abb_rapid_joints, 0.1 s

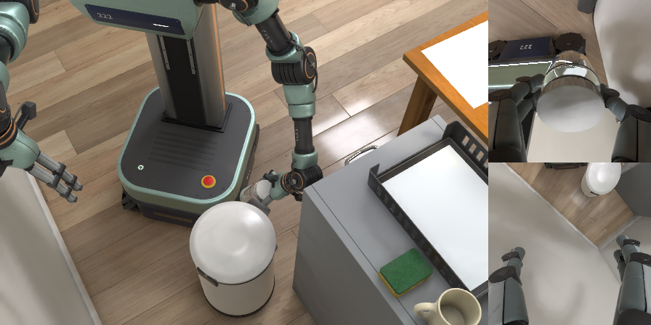R joints 111 -23 3 9 -112 -65, 613 13 1040, 0 0 -100, 0 100 0, 126, tips 0 -75 146, 12 74 147, -12 74 147. L joints -15 22 53 -112 64 -52, 178 303 311, -7 -58 -81, 99 -16 2, 71, tips 0 46 145, 12 -42 147, -12 -42 147. Torso joints 501. Camera 973 512 1890, -49 -16 -86, -25 97 -4
T_ROB_R: MoveAbsJ [111.0,-23.1,3.1,8.7,-112.3,-65.0], vmax, fine, tool0;
T_ROB_R: g_MoveTo 126.1;
T_ROB_R: Set_thumb [0.0,-74.9,145.6];
T_ROB_R: Set_index [11.5,73.6,146.7];
T_ROB_R: Set_middle [-11.5,73.6,146.7];
T_ROB_L: MoveAbsJ [-15.1,22.0,52.6,-111.7,64.4,-51.5], vmax, fine, tool0;
T_ROB_L: g_MoveTo 71.1;
T_ROB_L: Set_thumb [0.0,46.2,145.5];
T_ROB_L: Set_index [11.5,-42.2,146.5];
T_ROB_L: Set_middle [-11.5,-41.7,146.7];
Set_torso [500.6];

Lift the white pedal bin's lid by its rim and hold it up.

T_ROB_R: MoveAbsJ [111.1,-23.0,2.7,8.7,-112.1,-65.1], vmax, fine, tool0;
T_ROB_L: MoveAbsJ [-19.2,24.0,61.4,-110.2,67.1,-46.7], vmax, fine, tool0;
T_ROB_L: g_MoveTo 56.2;
T_ROB_L: Set_thumb [0.0,28.4,143.5];
T_ROB_L: Set_index [11.5,-28.5,145.4];
T_ROB_L: Set_middle [-11.5,-27.1,144.9];
